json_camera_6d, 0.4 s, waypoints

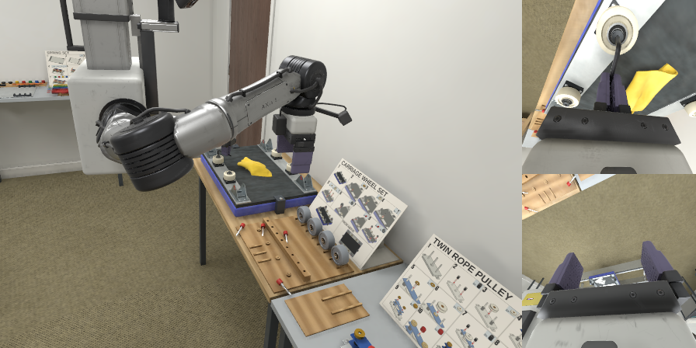R 69 -38 792, -7 88 46, 24 46 -85, 94. L -180 -111 1867, -7 88 47, 64 -33 70, 4. Base. Camera 932, 7 -88 -46
{"right": {"position": [0.069, -0.038, 0.792], "rotation": [0.968, -0.053, 0.245, 0.241, 0.463, -0.853], "gripper": 0.094}, "left": {"position": [-0.180, -0.111, 1.867], "rotation": [-0.768, -0.345, 0.539, 0.637, -0.326, 0.699], "gripper": 0.004}, "base": [0.000, 0.000, 0.000]}

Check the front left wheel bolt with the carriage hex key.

{"right": {"position": [0.069, -0.038, 0.791], "rotation": [0.968, -0.053, 0.245, 0.241, 0.463, -0.853], "gripper": 0.094}, "left": {"position": [-0.181, -0.108, 1.865], "rotation": [-0.701, -0.366, 0.612, 0.711, -0.291, 0.640], "gripper": 0.000}, "base": [0.000, 0.000, 0.000]}
